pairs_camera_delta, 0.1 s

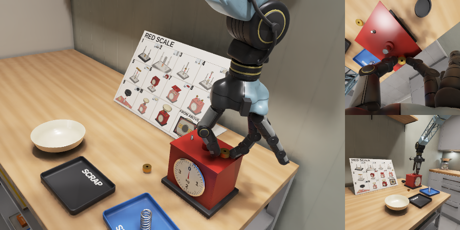R 121 76 623, -10 87 48, 99 9 4, 18, tips 0 -24 175, 30 119 161, 0 18 177, -30 119 162. Camera 514, 9 -87 -49

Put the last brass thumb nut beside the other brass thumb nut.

position x=+1 y=-3 z=-2 rotation rx=+0.1 ry=-0.9 rz=-0.5 grip=-15 thumb thumb_x=+0 thumb_y=+14 thumb_z=-5 index index_x=+0 index_y=-8 index_z=+6 middle middle_x=+0 middle_y=-19 middle_z=-7 ring ring_x=+0 ring_y=-8 ring_z=+6
